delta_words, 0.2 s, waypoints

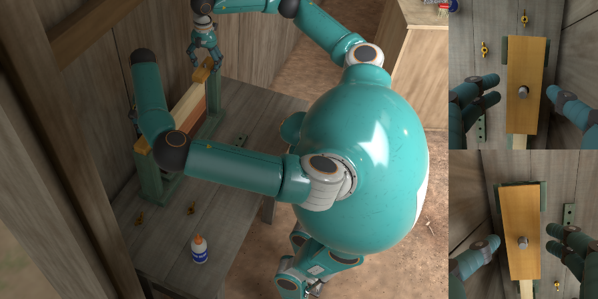R -70 886 1162, 0 100 0, 90 0 -43, 53, tips 0 -36 145, 12 34 147, -12 35 147. L -222 884 842, -4 99 -13, -91 2 42, 54, tips 0 36 145, 12 -35 147, -12 -34 147. Base. Camera 1162, 0 75 66, 100 0 0

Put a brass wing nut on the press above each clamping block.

R up 24 near 1 tipaway 0 open 4t500499500i500502500m500502500 L up 24 open 4t500501500i500498500m500498500
